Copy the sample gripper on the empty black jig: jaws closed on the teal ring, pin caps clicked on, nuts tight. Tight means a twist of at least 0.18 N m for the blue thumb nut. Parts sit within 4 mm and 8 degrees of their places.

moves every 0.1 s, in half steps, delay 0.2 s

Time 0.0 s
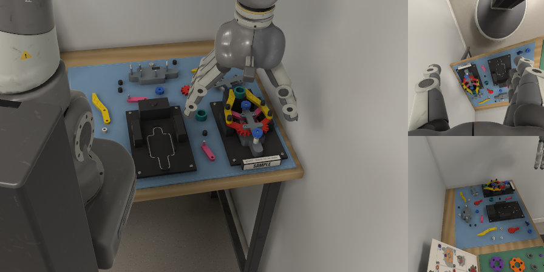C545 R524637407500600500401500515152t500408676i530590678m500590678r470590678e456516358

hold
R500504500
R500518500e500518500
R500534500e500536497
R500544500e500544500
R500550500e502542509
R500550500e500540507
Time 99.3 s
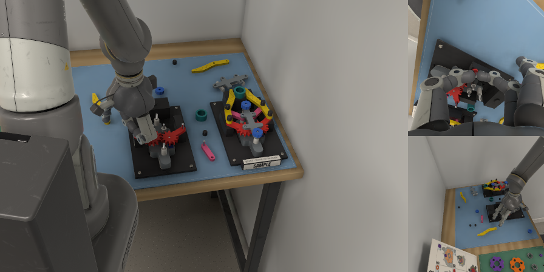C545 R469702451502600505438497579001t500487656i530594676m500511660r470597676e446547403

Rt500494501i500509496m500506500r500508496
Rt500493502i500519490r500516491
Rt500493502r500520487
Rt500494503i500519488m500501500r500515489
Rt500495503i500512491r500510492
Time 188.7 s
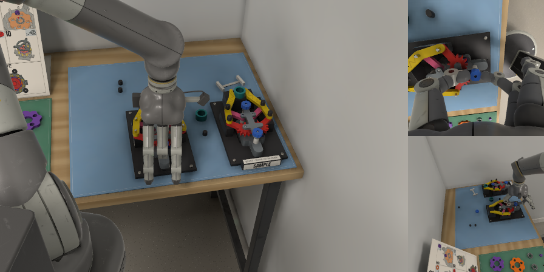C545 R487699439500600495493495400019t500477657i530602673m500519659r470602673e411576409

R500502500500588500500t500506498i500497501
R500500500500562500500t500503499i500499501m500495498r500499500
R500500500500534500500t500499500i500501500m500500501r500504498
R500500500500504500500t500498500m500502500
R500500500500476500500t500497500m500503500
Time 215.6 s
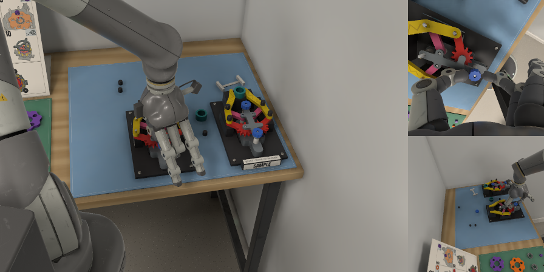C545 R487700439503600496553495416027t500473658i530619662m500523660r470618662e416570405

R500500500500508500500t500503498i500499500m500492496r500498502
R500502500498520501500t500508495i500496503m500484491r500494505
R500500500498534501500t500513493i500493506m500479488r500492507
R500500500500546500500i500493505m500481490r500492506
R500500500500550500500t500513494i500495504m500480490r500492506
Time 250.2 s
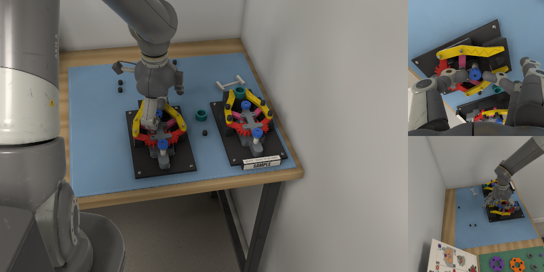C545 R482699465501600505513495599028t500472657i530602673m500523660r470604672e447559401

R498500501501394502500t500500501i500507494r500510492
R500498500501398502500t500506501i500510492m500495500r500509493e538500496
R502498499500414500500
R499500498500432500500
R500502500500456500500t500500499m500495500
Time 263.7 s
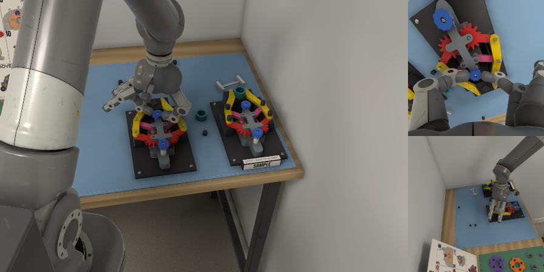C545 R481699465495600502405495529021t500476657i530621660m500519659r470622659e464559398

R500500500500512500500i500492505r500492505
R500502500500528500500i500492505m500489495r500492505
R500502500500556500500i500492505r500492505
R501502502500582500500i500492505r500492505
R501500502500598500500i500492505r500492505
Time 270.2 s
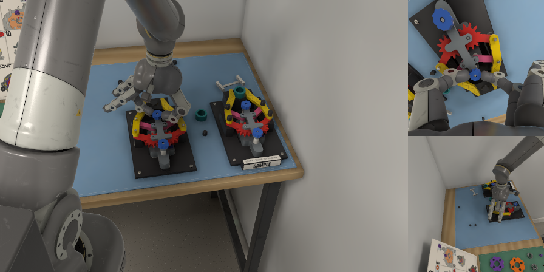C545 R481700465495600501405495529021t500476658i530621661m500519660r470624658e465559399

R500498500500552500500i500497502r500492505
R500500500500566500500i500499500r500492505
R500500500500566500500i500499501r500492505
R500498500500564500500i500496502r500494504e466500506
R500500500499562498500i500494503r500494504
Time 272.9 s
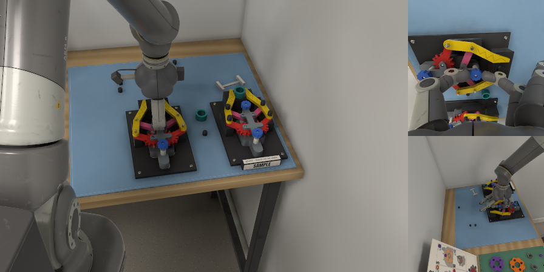C545 R482700465500600505488495599022t500476658i530625657m500521660r470624657e450559401

R500500500500524500500i500492506m500481489r500492507
R500500500500526500500t500514493i500492506m500480489r500492506
R500498500500520500500i500492506r500492506
R500498500502514499500i500492505r500493505
R500500500502508499500i500492505r500494504
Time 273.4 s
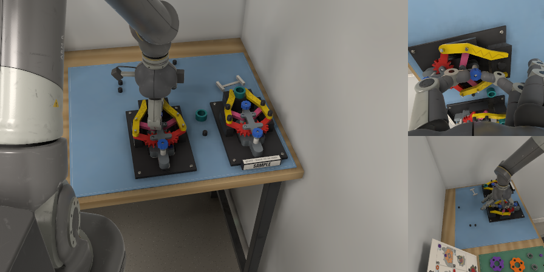C545 R482700465501600505504495600019t500477657i530614665m500519659r470615665e448560402

R498498501500504500500
Ri500494503
Ri500494503r500497501
Rt500509496i500498501m500486494r500498501
Rt500502499i500503499m500496499r500501500
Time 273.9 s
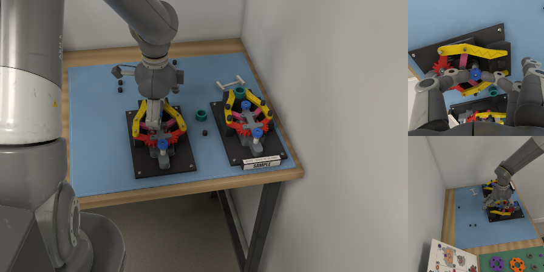C545 R482700465501600505510495599019t500477657i530604672m500519659r470607671e447560402

Rt500499500i500504498m500501500
R500500500500500500500t500498500m500502500
Rt500497500m500503499
Rt500496500m500503499
hold
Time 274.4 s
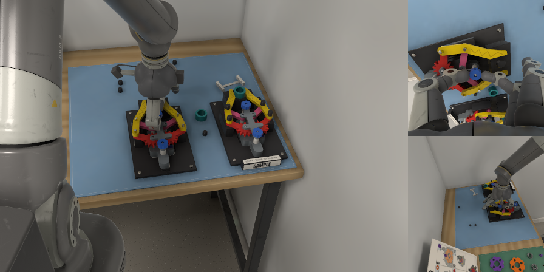C545 R482700465501600505510495599023t500475658i530604672m500521660r470607671e448560402

Ri500502499m500502500r500501499
Rt500499500i500510494m500502501r500506495
R500498500r500508494
R500490500i500508494r500509493
R500466500i500505496r500509493
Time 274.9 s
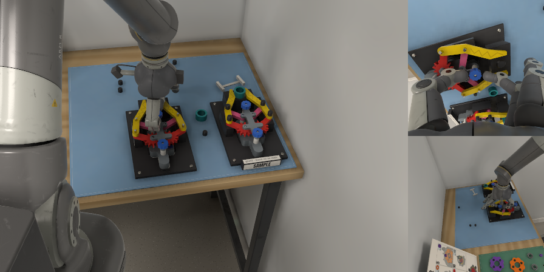C545 R482700465501600505510495599030t500472657i530611668m500525660r470609669e447560402

R504444502t500497500i500509492m500504500r500509493
R521448511500502500500t500495500i500509492m500506500r500507494
R544468521498502501500i500509492r500505496
R572488538497504502500
R593504549498506501500
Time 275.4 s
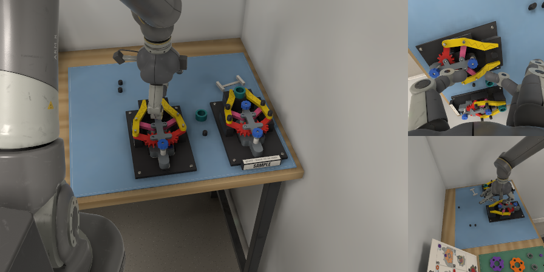C545 R485689467501600505511494599038t500469657i530617663m500529660r470622659e447556397

R595536551498506501500i500506495r500501499
R585562545i500503497
R558568529500502500500i500505496
R528558514502502499500
R506534505
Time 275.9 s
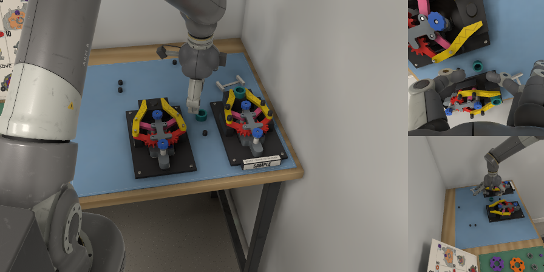C545 R508698479500600502515498599042t500466657i530622659m500531660r470625657e460569411

hold
hold
hold
hold
hold
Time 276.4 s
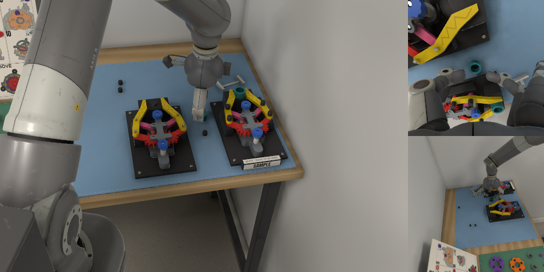C545 R510704480500600503516497599042t500466657i530625657m500531660r470625657e463575415

hold
R502512499
R502524499
R501536502
R500538503e501522517
R500524500
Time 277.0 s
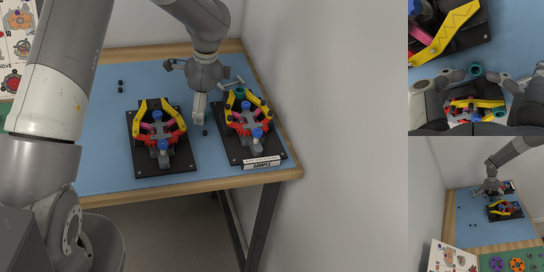C545 R510707480501600503516497599042t500466657i530625657m500531660r470625657e463576416

R500508500
R500500497
hold
hold
Rt500505501m500496500
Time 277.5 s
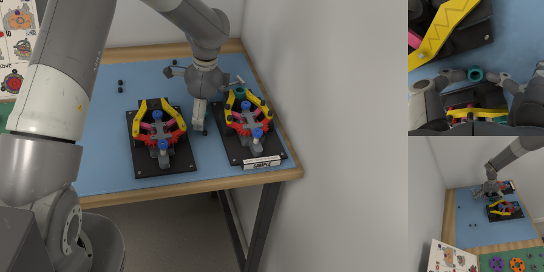C545 R510712480500600503516497599042t500466657i530625657m500531660r470625657e464579418

Rt500506501m500495500
Rt500505500m500495500
Rt500504500m500495500
Rm500495500
Rt500503500m500495500
Rt500499499i500499501m500498499r500499501
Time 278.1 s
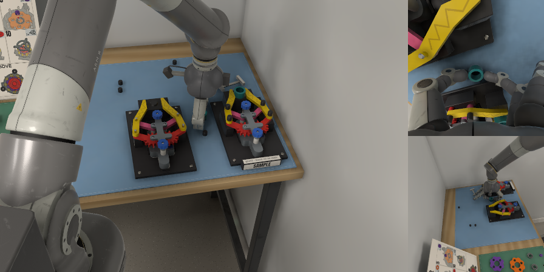C545 R510712480501600503516497599031t500472658i530625657m500526660r470625657e464579418

Rt500501498i500496504m500495497r500494505
R500498500t500503497i500493506m500493496r500493506
R500484500i500491507m500494497r500492506
R500472500t500505499i500490507m500493498r500492506
R500470500t500505499i500494505r500492506
R500476500i500498501r500492505
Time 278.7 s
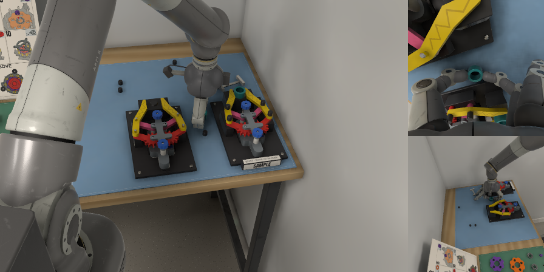C545 R510710480500600503516497599028t500472657i530616664m500523659r470618662e463578417

R500486500r500492505
Ri500499501m500492497r500492505
Ri500495503r500492505
Rr500492505
R497498500i500498501r500493504
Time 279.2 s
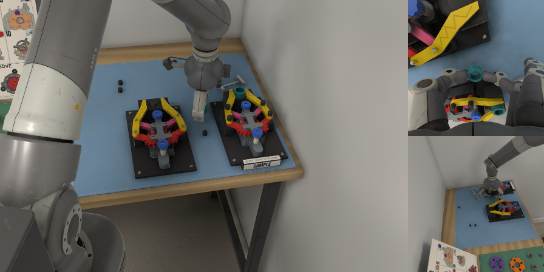C545 R510705480500600504516496599027t500473658i530609670m500523660r470606670e463575415

R487486500500502500500i500498501
R470468500500504500500
R436440499500508500500i500497501
R405422498501514502500
R389440497501516502500i500497501
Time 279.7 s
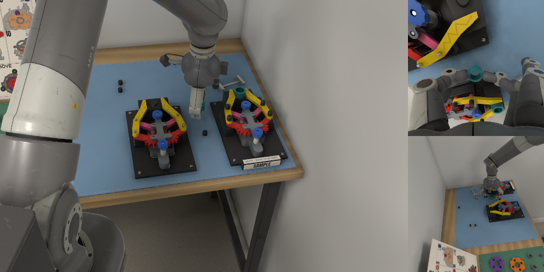C545 R508703480501600504517496599027t500473658i530604673m500523660r470597676e460573414

R395478498500516500500i500495502
R422522500498512501500
R452548499498506501500i500496502
R479540499
R494516499
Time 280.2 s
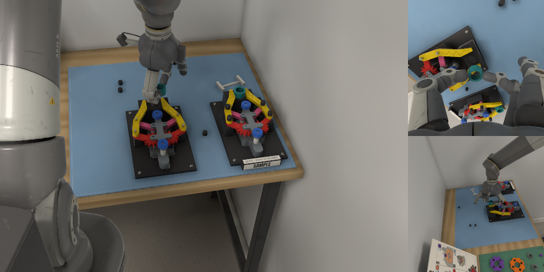C545 R481692480501600505530495595027t500473658i530597675m500523660r470597676e445564406

R500504500
hold
R500500500
hold
hold
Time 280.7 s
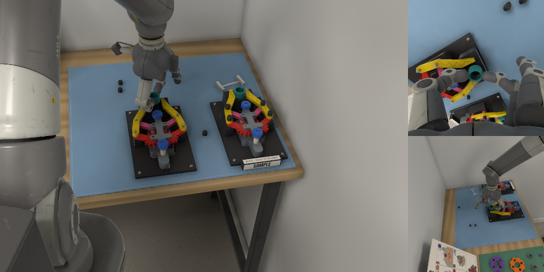C545 R479698480500600504531496595027t500473658i530595676m500523660r470597676e444566409

hold
R500504500
R500508500497500500500
R500510500
R500510500
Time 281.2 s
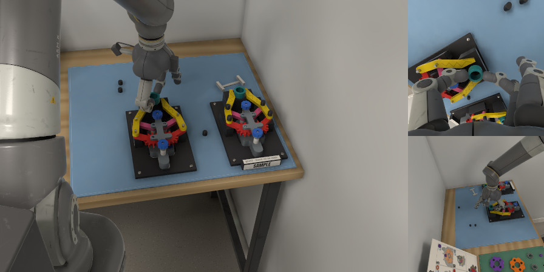C545 R479698479500600504531496595027t500473658i530595676m500523660r470597676e444566409

hold
R500502500
hold
hold
Rt500503499m500494498
Rt500501499m500498499
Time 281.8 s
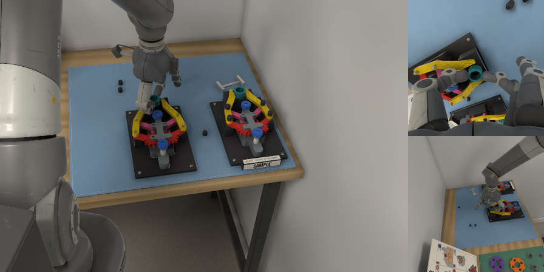C545 R479700480500600503531497595027t500473658i530595676m500523660r470597676e444567410

Rt500499500m500501500
Rt500498500m500502500
Rt500497500m500503500
Rt500495501m500504500
Rt500495500i500514492m500505500r500513492
Rt500498500i500517491r500517490
Ri500520488r500516490
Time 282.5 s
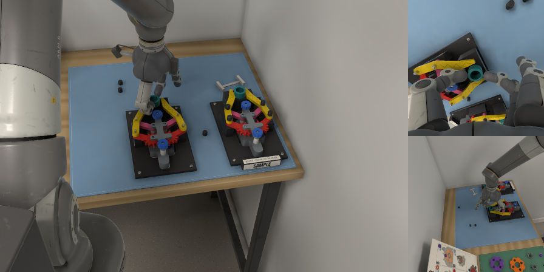C545 R479700480500600503531497595034t500469658i530595676m500527660r470597676e444567410

R500498500i500516489r500516489
R500496500i500512491r500512491
R500476500i500507494e490490490
R500450500t500502500i500504496m500499500r500504496
R514444492500494500500t500506500m500495500
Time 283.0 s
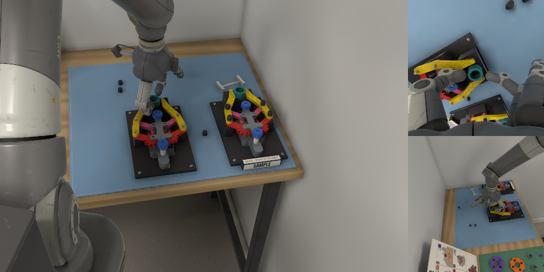C545 R479699480500600503531497595040t500467658i530621661m500530660r470621660e444567410

R535458483500484500500r500502498
R565478473500472500500m500495500
R589494462497460500500t500503500m500495500
R603512453497454500500
R606536451500454500500t500503500
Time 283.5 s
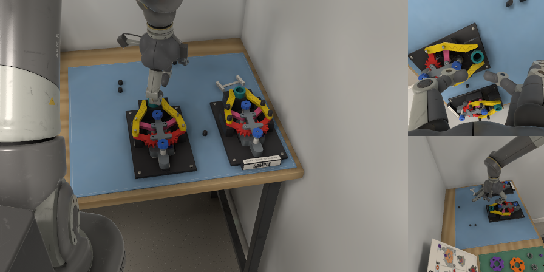C545 R486688476500600504519496598030t500472658i530621661m500526660r470621660e447561403

R589560459500460500500t500500499i500504497m500497499
R564578471500472500500t500502499i500501499m500495498r500500499
R535566486500484500500t500499500i500503497m500499500r500503497
R512536493t500501501m500502501r500505496
R502510499m500503501r500505496
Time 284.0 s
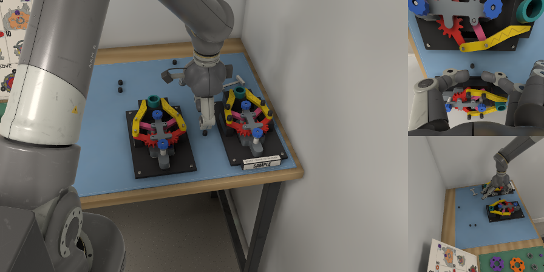C545 R511701465499600503480497598022t500475657i530622659m500520659r470621661e466565405

R499502498500500497500t500501500r500505496
Ri500501499
hold
hold
hold
